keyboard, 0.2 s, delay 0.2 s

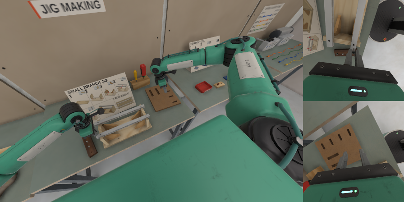R 101 549 541, 34 94 4, 9 0 -100, 38. L -317 571 218, 0 100 0, 43 0 -90, 10. Base. Camera 766, 0 79 61, 100 0 0

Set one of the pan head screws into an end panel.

L> d5 f10 w4 x10
